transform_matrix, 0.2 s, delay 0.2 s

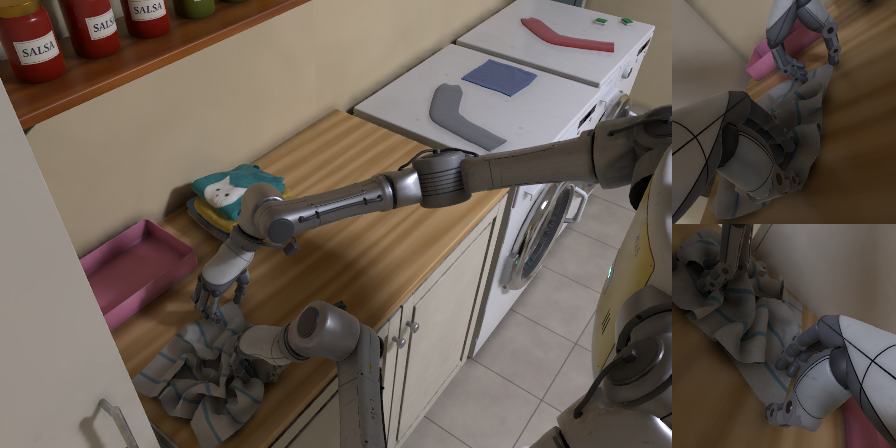R 781 67 17, 13 0 -99, 34 94 4, 42, tips 14 22 134, 25 80 136, 7 80 136, -11 80 132. L 641 169 18, 13 6 -99, -99 -4 -13, 23, tips 15 -31 134, 25 -70 135, 6 -71 135, -11 -66 131. Base. Camera 265 660 915, 31 -68 -67, -91 -41 0
right matrix: -0.932 0.338 0.132 0.781 0.341 0.940 0.000 0.067 -0.124 0.045 -0.991 0.017; gripper: 0.042; thumb: 0.014 0.022 0.134; index: 0.025 0.080 0.136; middle: 0.007 0.080 0.136; ring: -0.011 0.080 0.132
left matrix: 0.045 -0.991 0.128 0.641 -0.998 -0.038 0.057 0.169 -0.052 -0.130 -0.990 0.018; gripper: 0.023; thumb: 0.015 -0.031 0.134; index: 0.025 -0.070 0.135; middle: 0.006 -0.071 0.135; ring: -0.011 -0.066 0.131
base: 0.000 0.000 0.000

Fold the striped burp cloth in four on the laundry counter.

right matrix: -0.932 0.338 0.134 0.781 0.343 0.939 0.015 0.066 -0.120 0.060 -0.991 0.014; gripper: 0.010; thumb: 0.016 0.046 0.129; index: 0.024 0.065 0.132; middle: 0.007 0.072 0.134; ring: -0.011 0.074 0.132
left matrix: 0.045 -0.991 0.128 0.641 -0.998 -0.038 0.057 0.169 -0.051 -0.130 -0.990 0.017; gripper: 0.024; thumb: 0.016 -0.030 0.134
